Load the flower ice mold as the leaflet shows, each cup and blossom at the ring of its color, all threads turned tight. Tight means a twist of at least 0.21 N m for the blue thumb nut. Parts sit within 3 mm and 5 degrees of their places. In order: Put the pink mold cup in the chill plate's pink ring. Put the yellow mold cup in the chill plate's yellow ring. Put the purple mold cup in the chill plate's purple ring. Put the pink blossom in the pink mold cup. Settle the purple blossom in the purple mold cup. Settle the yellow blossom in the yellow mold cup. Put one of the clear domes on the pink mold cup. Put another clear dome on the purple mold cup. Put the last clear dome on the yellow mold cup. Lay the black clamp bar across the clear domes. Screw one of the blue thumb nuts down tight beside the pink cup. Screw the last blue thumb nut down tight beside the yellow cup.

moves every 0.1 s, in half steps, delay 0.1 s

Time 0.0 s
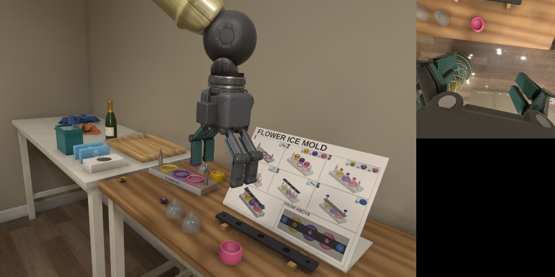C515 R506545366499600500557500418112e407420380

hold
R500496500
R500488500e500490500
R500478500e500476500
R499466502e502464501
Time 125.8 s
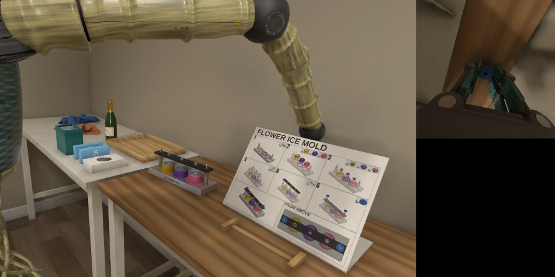C515 R590601482500600500564500577027e526465415

R435470544500496500500
R421470555500484500500
R413472557499472502500
R412474554499464502500
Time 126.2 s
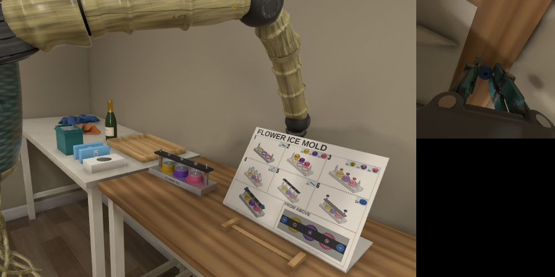C515 R579596490501600500560500580027e523457419

R417476550500462500500
R421476543500462500500
R425474538499462502500
R428474533499462502500
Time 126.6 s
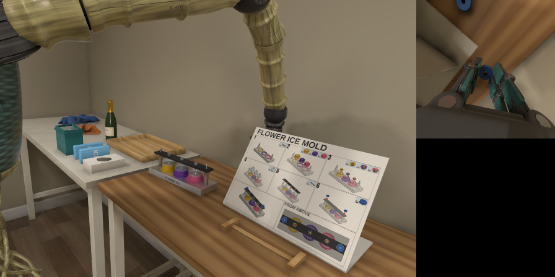C515 R559590501501600500533500595027e518448425

R431472532502462501500
R433470524500462500500
R433466520500462500500e492472495
R435462514499460502500
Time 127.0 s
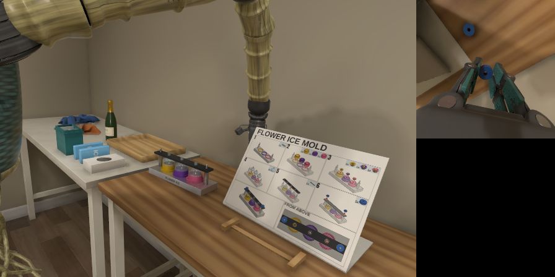C515 R544584507501600500504500600027e515441426

R436460508499462502500
R438458501500462500500
R438456497500462500500
R442452487499462502500
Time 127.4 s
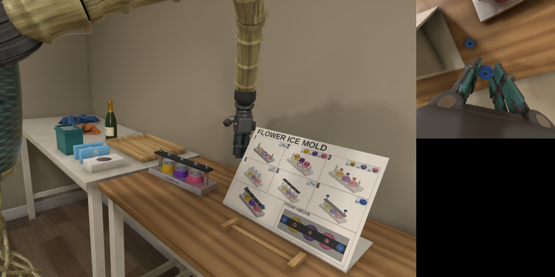C515 R531575508501600500475500597027e513433423

R444450480499462502500
R447458467499462502500
R448466456500462500500
R444476446500462500500
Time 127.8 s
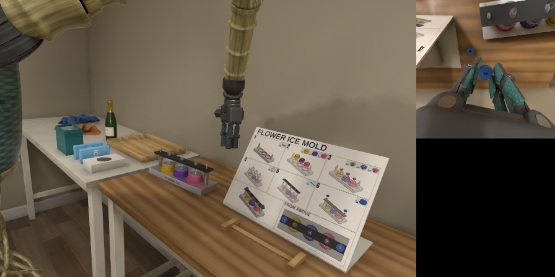C515 R519566503500600500449500586027e512424414

R439484443497462501500
R439496446497466501500e502482466
R441506451499470502500
R450518459499474502500
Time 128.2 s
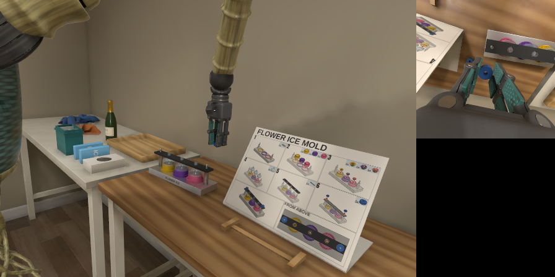C515 R506563491500600500428500569027e512419407

R459528467499478502500
R470536479500482500500
R485538490500486500500
R495528497
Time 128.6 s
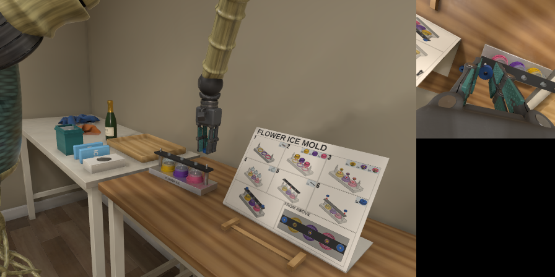C515 R499570485500600500418500557027e512421409

R500518500
hold
hold
hold
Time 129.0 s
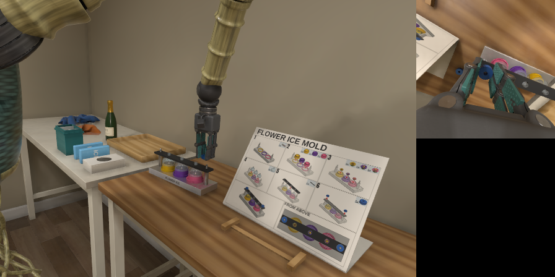C515 R499573485500600500417500555027e513422410

R499500502
R501504506
R505506508
R505506508
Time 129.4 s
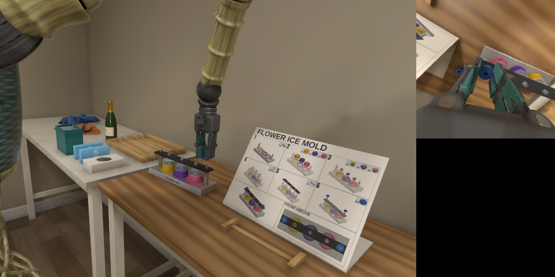C515 R499573485500600500417500555027e513422411

R503506507
R501506506
R501506506
R501508506
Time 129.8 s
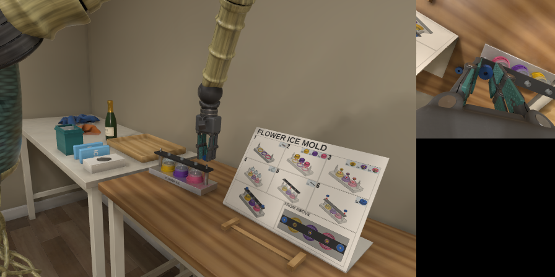C515 R500575487500600500417500555027e513424413

R502508504
R501510503
R499510502
R499510502
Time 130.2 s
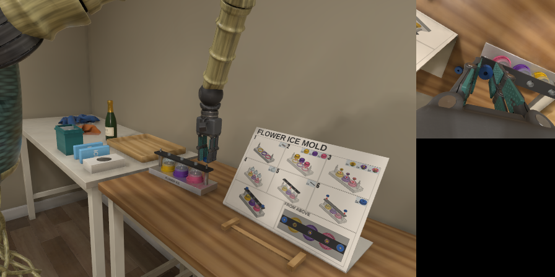C515 R500577488500600500417500555027e513425414

R500508500e502508504
R498510499e503508502
R498510499e501508506
R500510500e500506507
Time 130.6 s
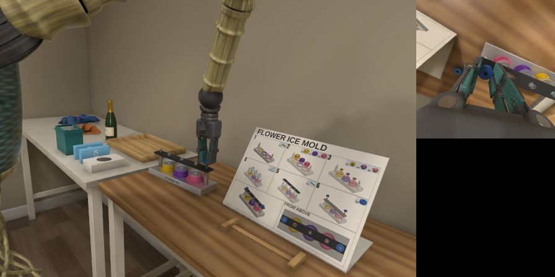C515 R500580488500600500417500555027e513427415

R500510500e500508507
R500510500e500506507
R498510499e501506506
Re501504503
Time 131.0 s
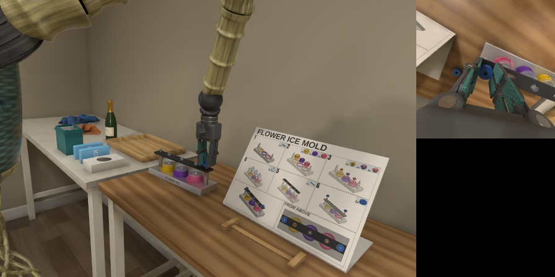C515 R501582488500600500417500555027e514428417

hold
hold
hold
R498500499500522500500
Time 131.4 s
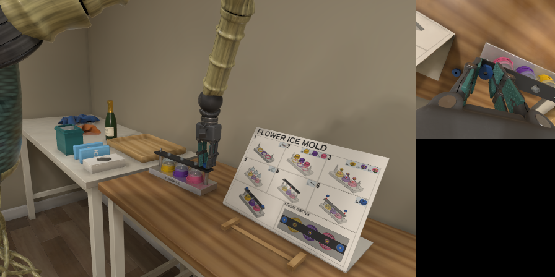C515 R500582488500600500417500555027e514428417

R498502499500550500500
R497502501500580500500e472476534
R497502501500600500500
R497502501500610500500
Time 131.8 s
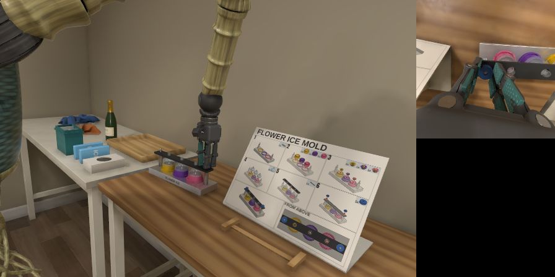C515 R500582488500600500457500590027e508423423

R498502499500612500500
R498502499500614500500
R498502499500612500500
R498502499500612500500
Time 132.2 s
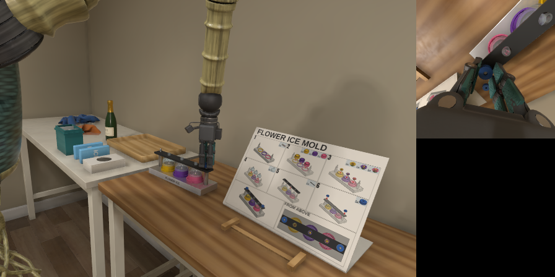C515 R500582488500600500537500593027e496417435

R498502499500606500500
R498502499500582500500
R498502499500554500500
R498502499500540500500
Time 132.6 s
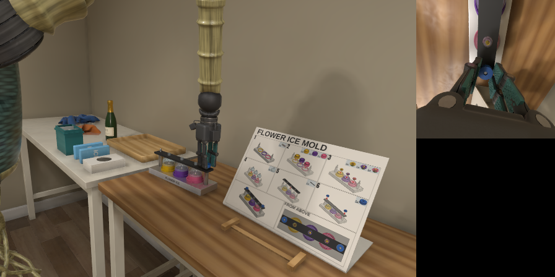C515 R500582488500600500582500558027e489414441

R498502499500538500500
R498502499500538500500
R498502499500542500500
R498502499500568500500
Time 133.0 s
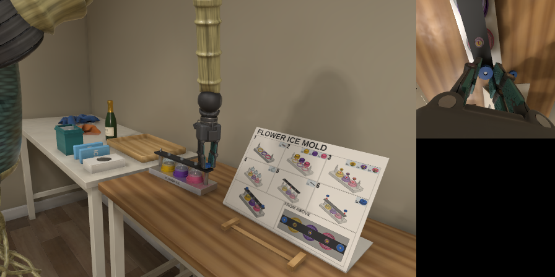C515 R501582488500600500596500529027e484413445

R498502499502596501500
R497502501502608501500
R497502501500612500500
R497502501499612502500
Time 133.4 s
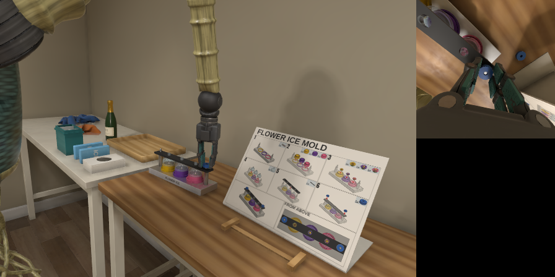C515 R501582488500600500594500465027e479413450

R497502501500612500500
R496502500500612500500
R496502500502606501500
R496502500502580501500
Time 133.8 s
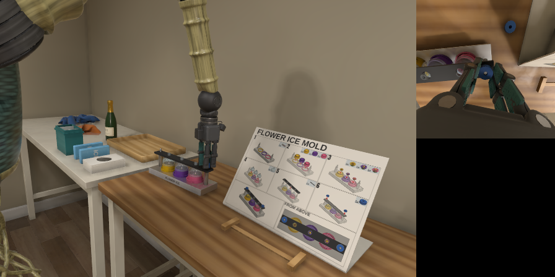C515 R501582488501600500529500404027e467413459

R497502501502554501500
R497502501501542503500
R497502501499538502500
R497502501500536500500
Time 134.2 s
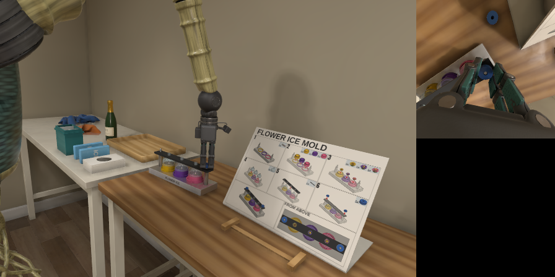C515 R501582488500600500494500400027e463413463

R497502501502542501500
R496502500502568501500
R496502500500594500500
R496502500500608500500
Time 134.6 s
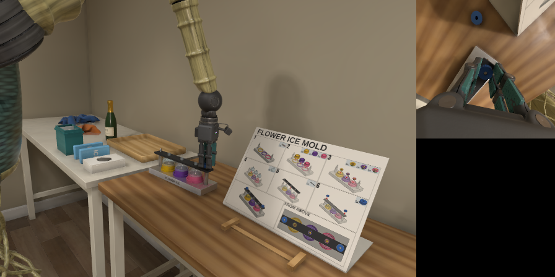C515 R501582487500600500448500415027e456415467

R494502501500612500500
R496502500502612501500
R497502501502612501500
R497502501500612500500
